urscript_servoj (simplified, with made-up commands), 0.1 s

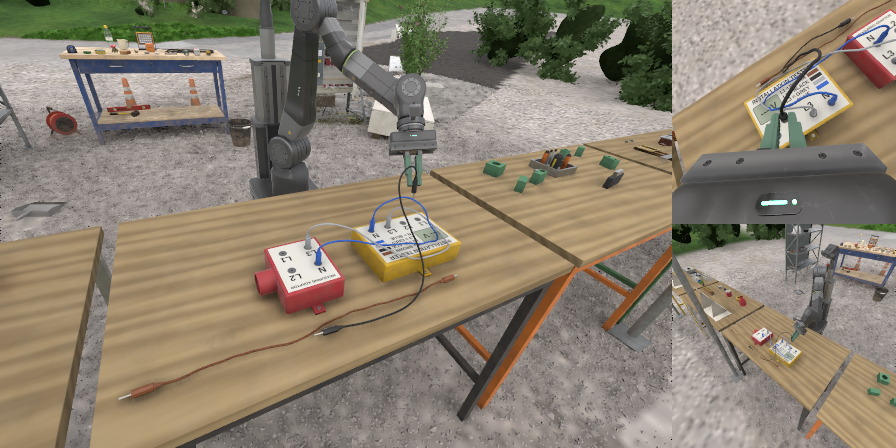R joints -35 20 95 -42 47 87, 572 152 176, 59 -17 -79, -43 -90 -12, 11. Torso joints 369. Base. Camera 1113 -337 506, -74 38 -56, 42 90 6
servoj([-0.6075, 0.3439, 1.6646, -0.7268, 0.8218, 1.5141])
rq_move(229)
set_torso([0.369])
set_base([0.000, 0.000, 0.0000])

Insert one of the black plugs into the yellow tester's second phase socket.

servoj([-0.6113, 0.4096, 1.7302, -0.8290, 0.8027, 1.5644])
rq_move(255)
set_base([0.000, 0.000, 0.0003])
